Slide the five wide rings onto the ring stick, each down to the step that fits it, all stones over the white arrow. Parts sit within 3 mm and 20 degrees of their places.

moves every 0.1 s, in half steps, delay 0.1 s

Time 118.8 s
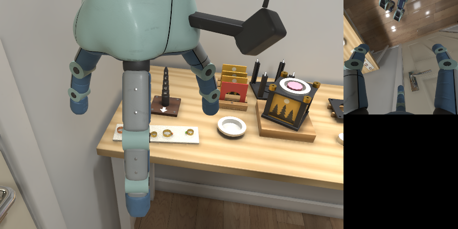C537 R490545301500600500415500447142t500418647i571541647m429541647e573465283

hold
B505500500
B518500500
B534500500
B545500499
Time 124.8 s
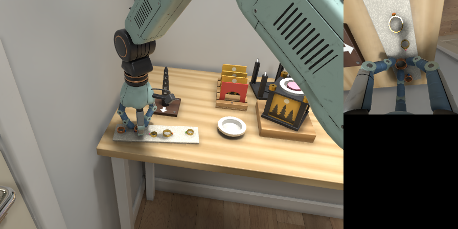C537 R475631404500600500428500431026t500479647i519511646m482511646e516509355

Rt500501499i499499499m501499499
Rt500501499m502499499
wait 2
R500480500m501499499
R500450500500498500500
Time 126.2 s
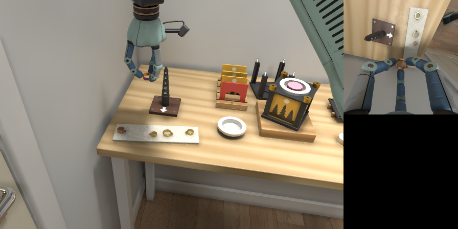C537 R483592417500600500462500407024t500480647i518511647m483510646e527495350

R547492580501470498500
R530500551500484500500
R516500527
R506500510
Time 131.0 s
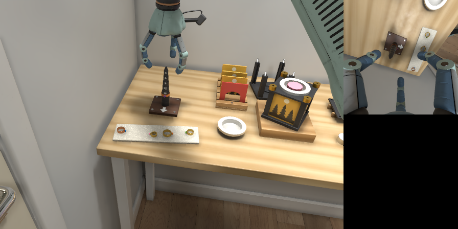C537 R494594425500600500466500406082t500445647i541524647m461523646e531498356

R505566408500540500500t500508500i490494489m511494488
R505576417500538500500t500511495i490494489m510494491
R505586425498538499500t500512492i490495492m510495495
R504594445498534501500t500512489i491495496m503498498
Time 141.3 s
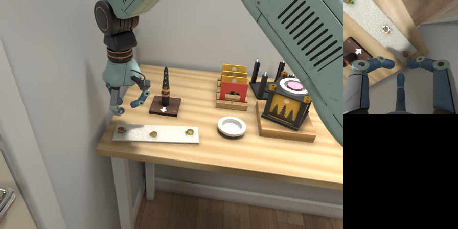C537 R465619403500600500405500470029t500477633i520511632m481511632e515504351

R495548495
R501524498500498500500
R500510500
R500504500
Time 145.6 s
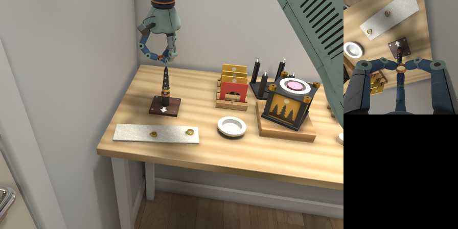C537 R491593432499600499451500587019t500483632i516509632m485509632e529503359

R506500508
R503500503
hold
Rm501499500
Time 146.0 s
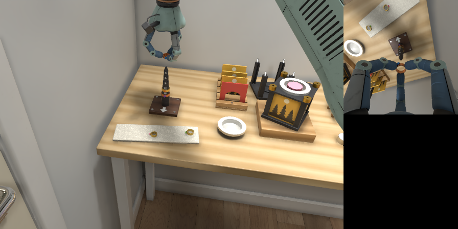C537 R493593435500600500453500588019t500483632i516509632m485509632e530504361

hold
hold
R498522499i498499499m502499499
R499544498
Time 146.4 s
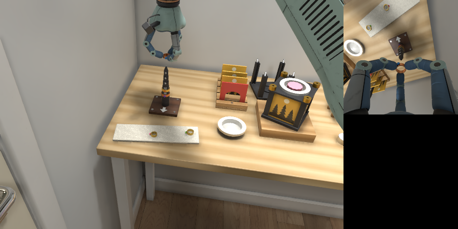C537 R493593435500600500453500588019t500483632i516509632m484508633e530504361

R498560499
R498566499
R500562500
R500550500
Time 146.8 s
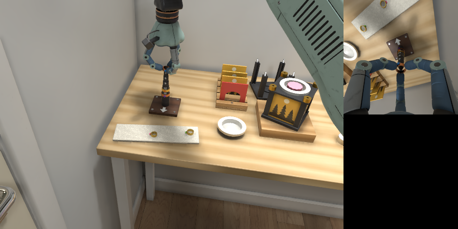C537 R493605435500600500453500588019t500483632i516509632m484508633e529508363

R500538500
R500528500
R500524500
R500520500
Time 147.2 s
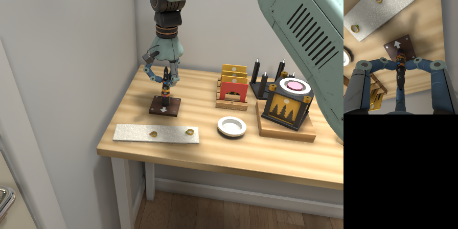C537 R493614435500600500453500588019t500483632i516509632m484508633e528512365

R500512500
hold
hold
Ri499499499m501500499
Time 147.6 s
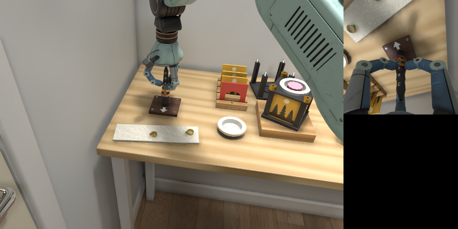C537 R493617435500600500453500588019t500483632i516509632m484508632e527513366

Ri499500500m500500501
Rt500498500i502501500m498501500
Rt500496500i503502500m497502500
hold
hold
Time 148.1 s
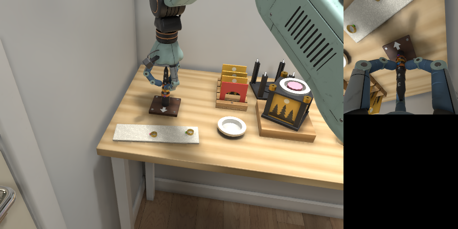C537 R493617435500600500453500588022t500481632i517509632m483509633e527513366

hold
hold
Rm500501500
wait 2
R500478500
R500452500
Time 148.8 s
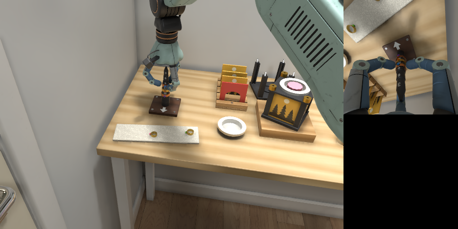C537 R493616435500600500453500588027t500478632i519510632m481511632e527513366

R500422500
R501404498500502500500
R504418491500510500500
R512444478500520500500
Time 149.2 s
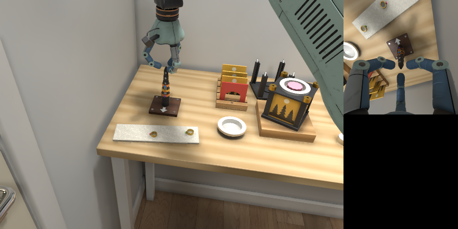C537 R493599435500600500454500589027t500479632i519510632m481511632e529507362

R526484455500534500500
R538518433500546500500
R546542417499554502500
R549552414498554501500
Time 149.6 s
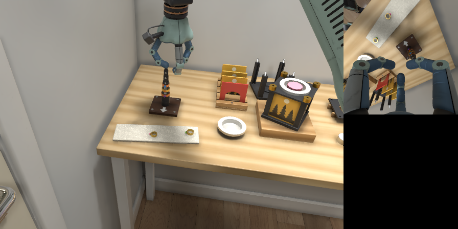C537 R500598423500600501481499598027t500479632i519511632m481511632e533496355

R549564414498552499500
R545576421498550499500
R534588439498546499500
R523592460500540500500
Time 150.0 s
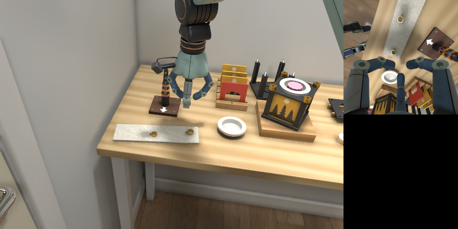C537 R510613406500600500520500598027t500479632i519511632m481511632e536489349

R511576480500524500500
R504550493
R501528498500502500500
R500512500
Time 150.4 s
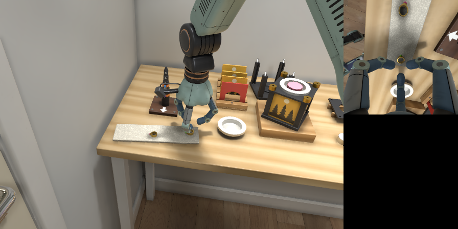C537 R512627402500600500534500594027t500479632i519511632m481511632e534494354

R500504500
hold
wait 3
R498514499500504500500
R496526499500506500500
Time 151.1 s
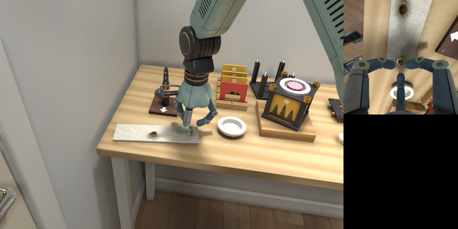C537 R512628402500600500535500594027t500479632i519511632m481511632e534495354

R498528501500504500500
R500524500500502500500
R500520500
R500514500
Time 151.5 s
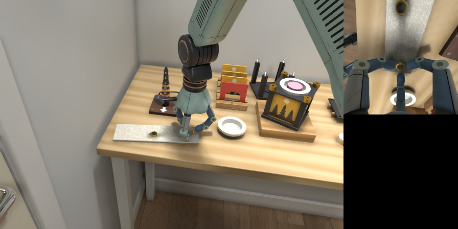C537 R512634402500600500538500593027t500479632i519511632m481511632e532499357

hold
R500502500
Rt500499501
Rm499500501
Rt500504501i496498501m503498501
hold
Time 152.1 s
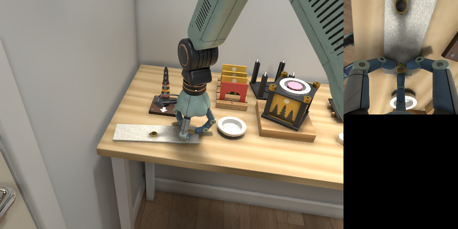C537 R512635402500600500538500593027t500478632i519510632m481511632e532500358

Rt500504500m504498500
Rt500504500i496498500m504498500
Rt500504500i495498500m504498500
Rt500501500i496498500m500500501
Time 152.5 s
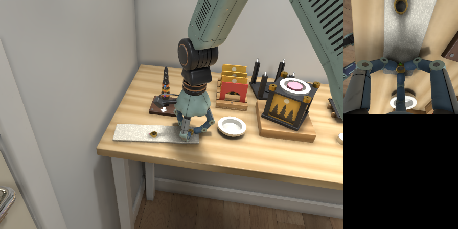C537 R512635402500600500538500593017t500483632i514508633m485509632e532500358

Ri498499498m502499498
Rt500499499
Rt500500499
Ri499499499m502499499
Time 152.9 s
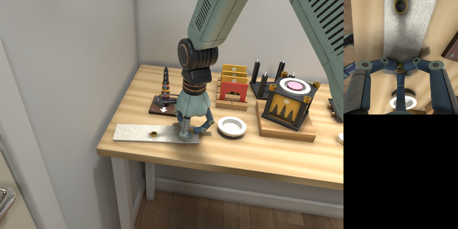C537 R512635402500600500538500593017t500483632i514508632m485508632e532500358

hold
hold
R501480498
R500456500500498500500
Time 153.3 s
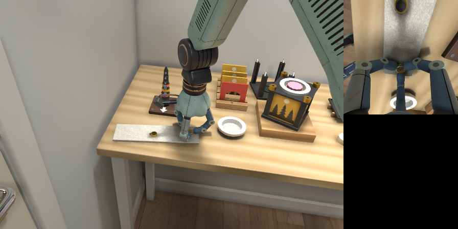C537 R512635402500600500538500593017t500483632i514508632m486508632e532500358

R499428504500488500500
R496406507500474500500
R492396514500452500500
R487394526501432498500
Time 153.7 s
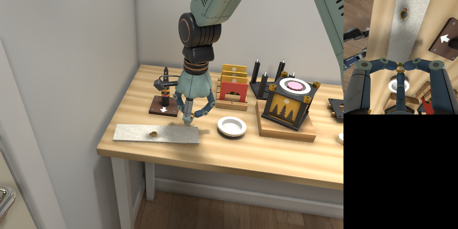C537 R511618403500600500524500597017t500483632i514508632m486508632e535492351

R480406538499426498500
R469416554498424499500
R461432572498422499500
R454454583501422498500
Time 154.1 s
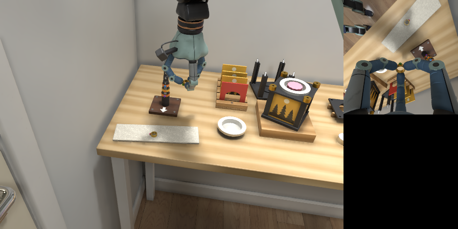C537 R506598413500600500469500595017t500483632i514508632m486508632e537487346

R450476588501428498500
R453490587500434500500
R464498567500454500500
R476500543502476501500
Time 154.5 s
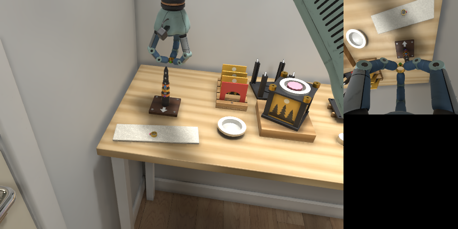C537 R496593431500600499426501568017t500483632i514508632m486508632e532498356

R486500521
R493500511
Rm501498500
hold
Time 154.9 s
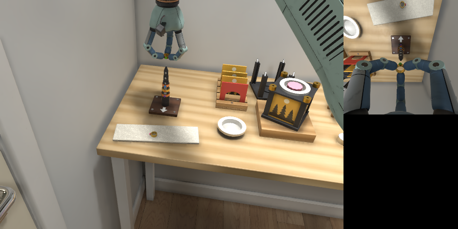C537 R493593435500600500422500563017t500483632i514508632m486508632e530504360

R500500500
Rm502499499
hold
hold
R500518500
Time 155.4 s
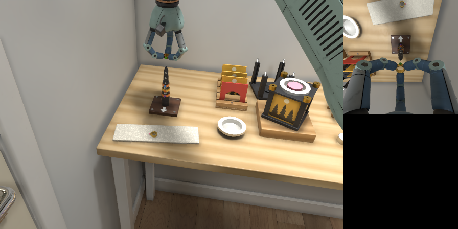C537 R493593435500600500423500563017t500483632i514508632m485508633e530504361

R500538500
R498552499
R498558499
R500550500
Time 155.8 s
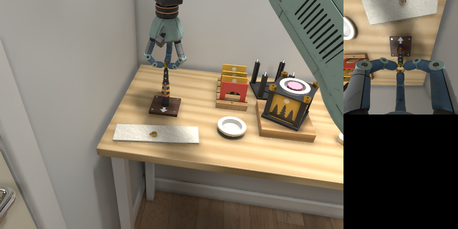C537 R493602435500600500423500563017t500483632i514508632m485508633e529507362

R500536500
R500528500
R500522500
R500520500
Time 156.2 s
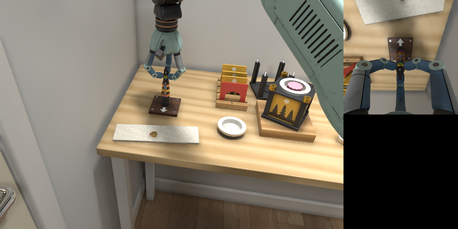C537 R493610435500600500423500563017t500483632i514508632m485508633e528510364

R500518500
R500512500
Ri499499500m502499498
hold
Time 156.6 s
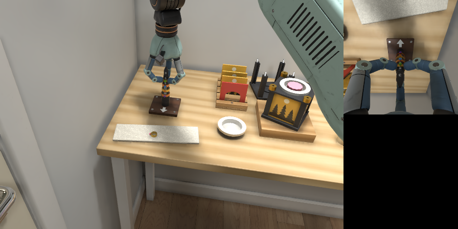C537 R493612435500600500423500563017t500483632i514508632m485508632e528512365

hold
Ri499500500m501500500
Ri500500499m500500501
Rt500498500i502501500m498501501
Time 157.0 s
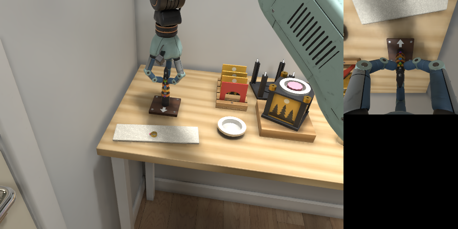C537 R493612435500600500423500563017t500483632i514507632m486508632e528512365

Rt500497500i503502500m497501500
Rt500497500
Rm498501500
Ri501501500m499501500
Rm499501500
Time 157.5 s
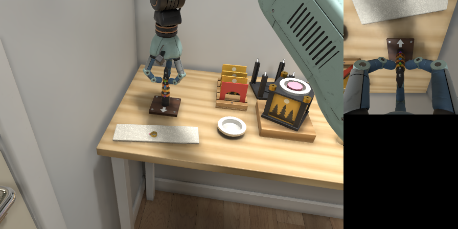C537 R493613435500600500423500563024t500480632i517509632m482509632e528512365

hold
Rm500501500
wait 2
R500480500
R500456500
R501432498
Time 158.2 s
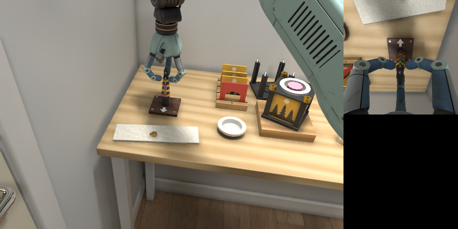C537 R493610435500600500423500563024t500479632i517510632m482510632e528511364

R501420496500498500500
R498434485500490500500
R493462469498480499500
R487498445498474499500
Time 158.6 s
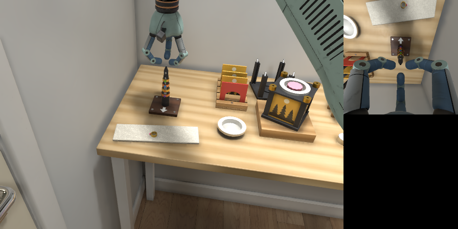C537 R493595433500600500419500559024t500479632i517510632m482510632e530504360

R485528424500468500500
R482544409500466500500
R482552402500466500500
R482564411500466500500
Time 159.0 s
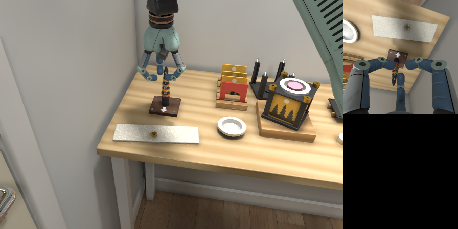C537 R489601416500600500408500538024t500479632i517510632m482510632e529495352

R484576419498466499500
R489586439498468499500
R492588461500476500500
R495574478500486500500
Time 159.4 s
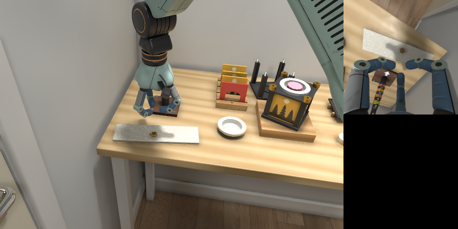C537 R486618400500600500401500515024t500479632i517510632m482510632e525495349

R500546494
R502524501
R499512502
hold
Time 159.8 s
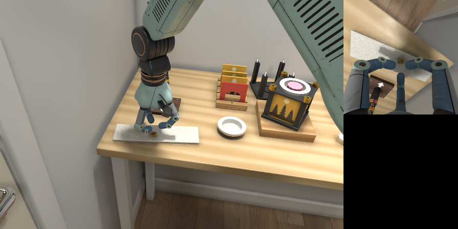C537 R486628398500600500401500511024t500479632i517510632m482510632e522500352

R500500500
R502500501500498500500
hold
R500500500
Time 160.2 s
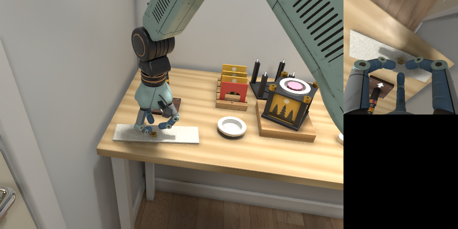C537 R486628399500600500401500510024t500479632i517510632m482510632e521500352

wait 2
R500514500
R501528498
R501530498
R500526500
